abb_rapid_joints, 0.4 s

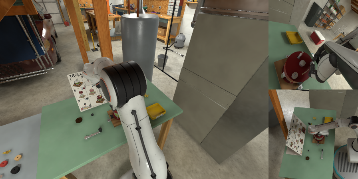R joints 1 21 96 -60 121 112, 493 -93 140, -4 -1 -100, -88 -48 4, 4, tips 23 48 155, 26 83 157, 9 64 90, -14 60 80, -32 59 73. Torso joints 444. Base. Camera 13 108 722, 64 -43 -63, -56 -83 0
MoveAbsJ [0.8,21.5,95.7,-59.8,121.4,111.7], vmax, fine, tool0;
g_MoveTo 4.2;
Set_thumb [23.2,48.2,155.1];
Set_index [25.6,83.2,157.0];
Set_middle [9.3,64.1,89.6];
Set_ring [-14.1,60.5,80.1];
Set_little [-32.0,59.3,73.1];
Set_torso [444.2];
Set_base [0.0,0.0,0.0];

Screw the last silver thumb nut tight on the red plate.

MoveAbsJ [-6.5,4.8,117.5,-65.6,88.6,96.7], vmax, fine, tool0;
g_MoveTo 6.8;
Set_thumb [24.2,46.2,155.1];
Set_index [24.6,86.4,156.9];
Set_middle [9.3,63.0,101.6];
Set_ring [-13.9,58.6,87.4];
Set_little [-30.2,56.0,81.5];
Set_base [-0.1,0.1,0.0];
